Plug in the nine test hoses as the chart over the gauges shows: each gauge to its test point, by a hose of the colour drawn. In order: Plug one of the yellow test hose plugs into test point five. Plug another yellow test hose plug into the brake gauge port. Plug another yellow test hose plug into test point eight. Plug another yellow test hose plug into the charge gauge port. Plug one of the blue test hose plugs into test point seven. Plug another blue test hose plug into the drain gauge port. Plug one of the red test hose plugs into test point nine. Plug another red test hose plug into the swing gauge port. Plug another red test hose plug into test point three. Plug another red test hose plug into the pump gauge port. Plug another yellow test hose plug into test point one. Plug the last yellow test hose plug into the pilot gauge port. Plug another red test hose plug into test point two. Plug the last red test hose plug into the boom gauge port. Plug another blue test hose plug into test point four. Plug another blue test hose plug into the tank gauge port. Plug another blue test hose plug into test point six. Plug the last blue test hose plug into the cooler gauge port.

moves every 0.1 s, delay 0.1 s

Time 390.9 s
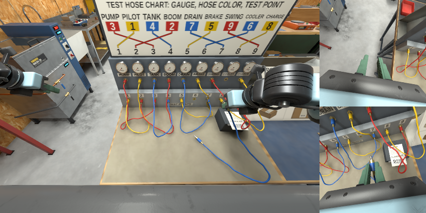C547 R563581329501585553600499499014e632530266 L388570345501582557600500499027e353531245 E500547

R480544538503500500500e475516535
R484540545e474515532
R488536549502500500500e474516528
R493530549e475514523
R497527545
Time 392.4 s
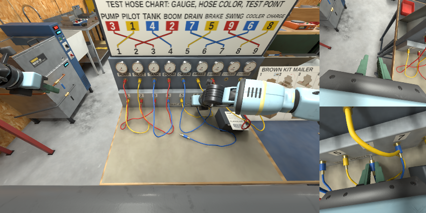C547 R552613366501582557600500499014e610544291 L388569344501582557600500499027e353531245 E500547

hold
hold
hold
hold
hold
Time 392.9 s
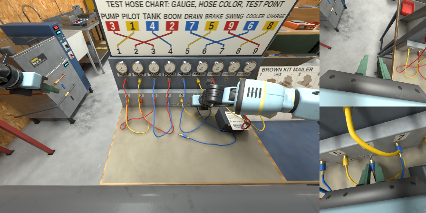C547 R552614366501582557600500499014e610544291 L388569344501582557600500499027e353531245 E500547

hold
hold
hold
hold
hold
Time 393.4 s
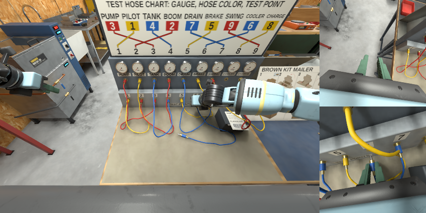C547 R552614366501582557600500499014e610544291 L388569344501582557600500499027e353531245 E500547

hold
hold
hold
hold
hold
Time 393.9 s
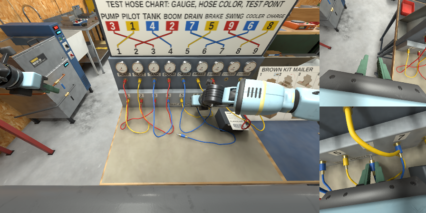C547 R552614366501582557600500499014e610544291 L388569344501582557600500499027e353531245 E500547

hold
hold
hold
hold
hold
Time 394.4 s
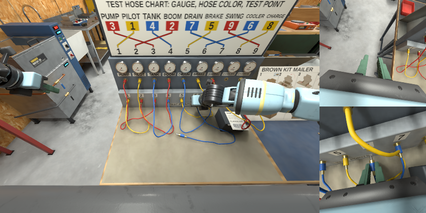C547 R552614366501582557600500499014e610544291 L388569344501582557600500499027e353531245 E500547

hold
hold
hold
R500500506
R501500512
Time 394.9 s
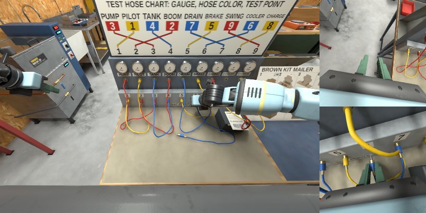C547 R552614366501582557600500499014e610544291 L388569344501582557600500499027e353531245 E500547

R500501514
R499500513
R499499512
R501499514
R501499516
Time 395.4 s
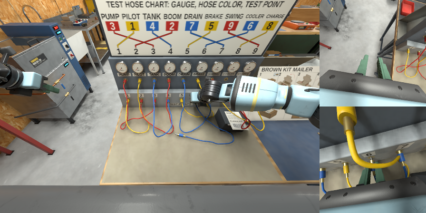C547 R552614373501582557600500499014e606545293 L388569345501582557600500499027e353531245 E500547

R500499517
R501499516
hold
R501499508502500500500
R501499504
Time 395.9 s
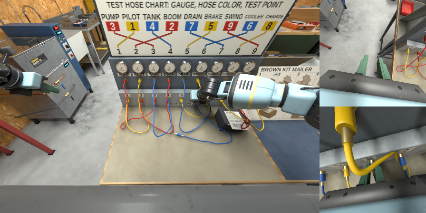C547 R552614375500583556600500499014e604545295 L388569345501582557600500499027e353531246 E500547

R500500502
R500500501
hold
hold
hold
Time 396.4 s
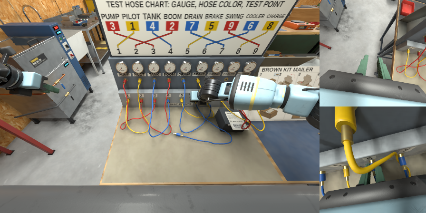C547 R552614374500582557600500499014e605545294 L388569344501582557600500499027e353531245 E500547

R500500499
R500500498
R500500499
R500500500499500500513
hold
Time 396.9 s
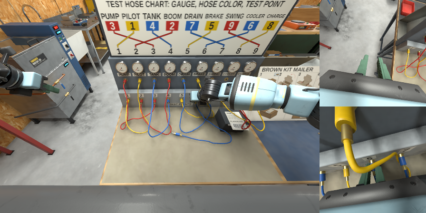C547 R552614374500582557600500499014e606545293 L388569344501582557600500499027e353531245 E500547

hold
hold
R500498500
R500492496
R500483492
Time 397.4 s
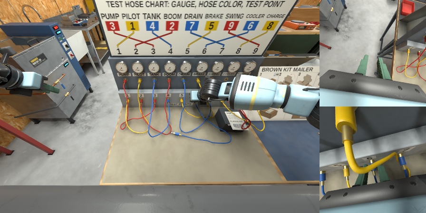C547 R552613374500582557600500499027e606545293 L388569344501582557600500499027e353531245 E500547

R500472486
R500464481
R500460478e514476489
R500458477
R500459478
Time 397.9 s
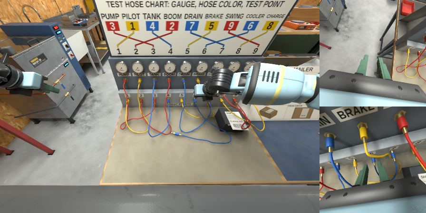C547 R552595364500582557600500499027e611536289 L388569344501582557600500499027e353531245 E500547

R500463480
R501471485
R500480490
R500491495
hold
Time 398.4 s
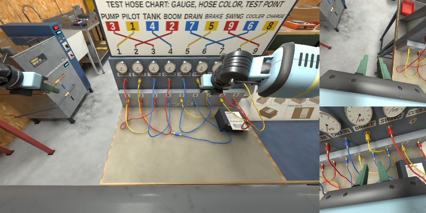C547 R552580356500582557600500499027e616528284 L388569344501582557600500499027e353531245 E500547

R500500500
hold
R499500498
R496499491500497500500
R492499481500492500500
R486501469500485500500
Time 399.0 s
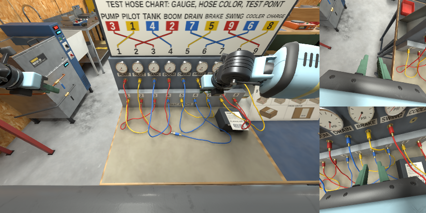C547 R551579353498583556600500503027e617528283 L388569344501582557600500499027e353531245 E500547

R479506460500479500500e512502488
R472514456500473500500e510504490
R467523458499470500500
R465532466499469500500
R465540475499469500500
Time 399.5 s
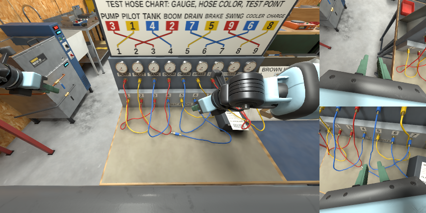C547 R536587332474583549588500547027e622530278 L388569344501582557600500499027e353531245 E500547

R467547484499470500500
R471550494500473500500e484520516
R478551501500478500500e482519516
R485547505500484500500e484519514
R492538504500492500500e488518510
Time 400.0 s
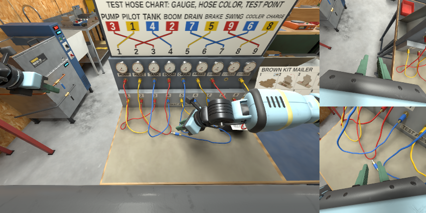C547 R521613327454584531556500583027e616541286 L388570345501582557600500499027e353531245 E500547

R497525503
R499511502
R500504500500500500500
hold
hold
R502506500
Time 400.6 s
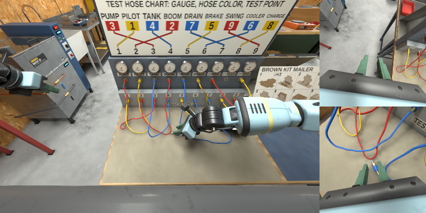C547 R519622328453583529552500586027e612546288 L388569344501582557600500499027e353531245 E500547

R503512500500500501500
R503516500
R502516500501500501500
R501515499
R501511500
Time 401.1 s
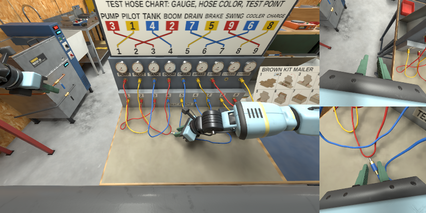C547 R520628328452583529552500586027e612550288 L388569344501582557600500499027e353531245 E500547

R500506500
hold
hold
R500501500500500500473
hold
hold
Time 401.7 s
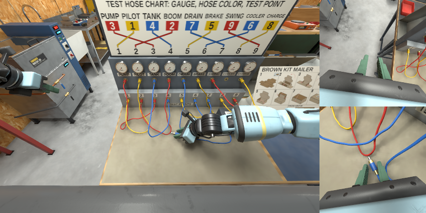C547 R521631328452583530552499586026e612552287 L388569344501582557600500499027e353531245 E500547

hold
hold
hold
R501492496
R504481492
R508466490500501500500
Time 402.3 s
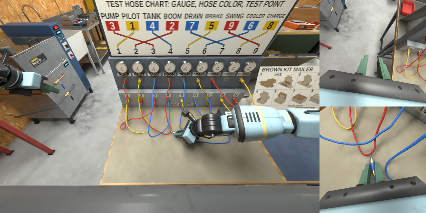C547 R521630327452583529552500586014e613552287 L388569344501582557600500499027e353531244 E500547

R512456489500502500500
R515448490499504500500e520469483
R518444492499506500500e520468480
R520443496500508500500e518470478
R522444499500509500500
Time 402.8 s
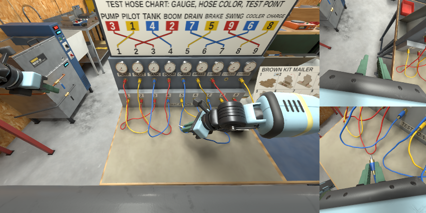C547 R528605322454583532557500582014e623538279 L388569344501582557600500499027e353531245 E500547

R524444503500510500500
R527446506500512500500
R531448510500513500500
R534451514499514500500e510484478
R537456520499515500500
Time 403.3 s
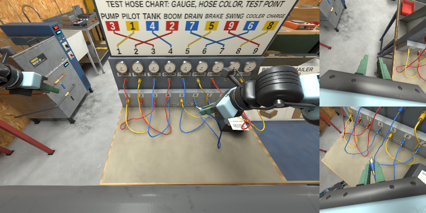C547 R542576324461582541572500569014e631527265 L388569344501582557600500499027e353531245 E500547

R540462525500517499500
R543471530500518499500
R545481535500519500500
R545494539501519500500
R543506540501519500500e498500504
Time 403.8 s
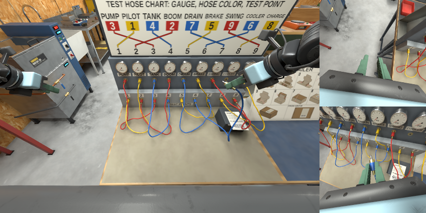C547 R564557338476583551591501543014e634524259 L388569344501582557600500499027e353531245 E500547

R539519541500518500500e495501510
R535527541500516499500e493505515
R530535540501514499500e492507517
R526539539501513499500
R520540535501510500500
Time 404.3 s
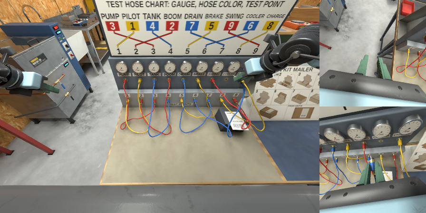C547 R585568359493583556599501512014e631525264 L388569344501582557600500499027e353531245 E500547

R514536531501507500500
R508528524
R503520517
R500510509
hold
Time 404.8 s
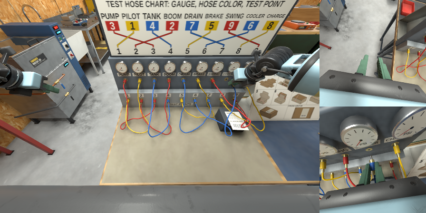C547 R593584374499582557600500501014e626530274 L388569344501582557600500499027e353531245 E500547

hold
hold
R498500505500501500500
R497500511
R498500513
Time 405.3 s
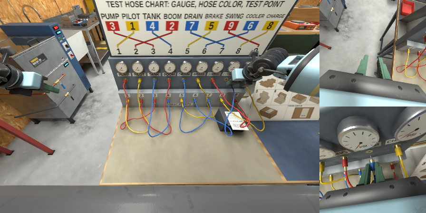C547 R592585376500582557600500500014e625531275 L388569344501582557600500499027e353531245 E500547

R500500512
R500499511
R500499513
R500499515
R500499516
